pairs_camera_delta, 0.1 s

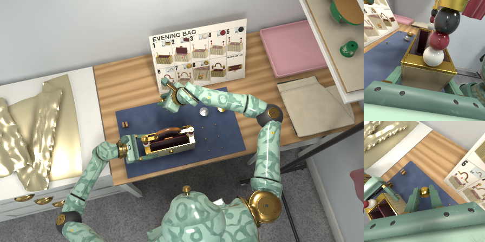R -81 -85 1297, -56 6 83, 34 -89 29, 25. L -124 107 1346, 92 -10 38, 23 93 -30, 80. Base. Camera 1386, 0 -31 -95

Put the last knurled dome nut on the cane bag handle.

R: position x=+27 y=+20 z=-35 rotation rx=-0.3 ry=+3.3 rz=+9.2 grip=-24 | L: position x=+0 y=+0 z=+0 rotation rx=+0.0 ry=-0.1 rz=-0.1 grip=-9 | base forward=+0 left=+0 turn_left=+0.0
